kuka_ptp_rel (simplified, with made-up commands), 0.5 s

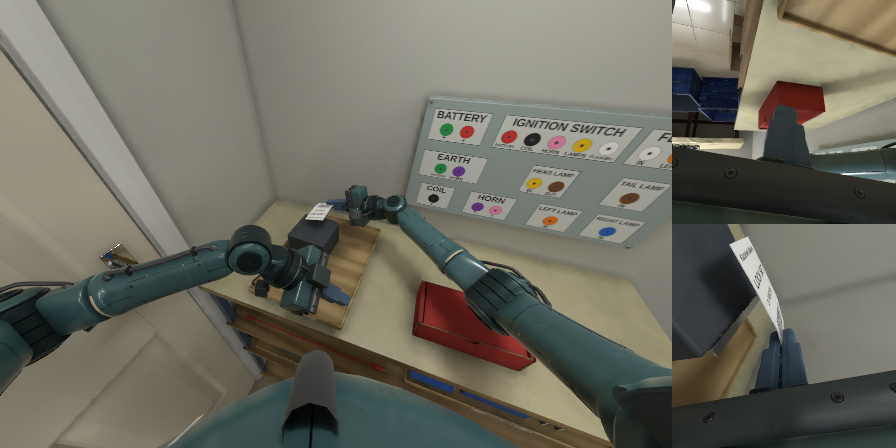R joints 50 14 -41 50 104 -37 -156, 693 -35 123, 55 79 -27, 24 16 96, 0. L joints 58 35 -75 117 78 -56 -36, 356 -37 137, -3 -69 -72, 95 -25 19, 0. Torso joints 478. Base. Camera 113 -6 553, 75 -6 -66, -7 -100 0

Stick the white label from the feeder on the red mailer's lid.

R: PTP_REL {A1 -10.82, A2 13.56, A3 -2.89, A4 30.76, A5 -37.10, A6 9.89, A7 45.55}
R: GRIP(0.0)
L: PTP_REL {A1 -0.13, A2 0.05, A3 -0.05, A4 -0.07, A5 -0.03, A6 0.11, A7 -0.16}
SET_torso({t1 1.0})
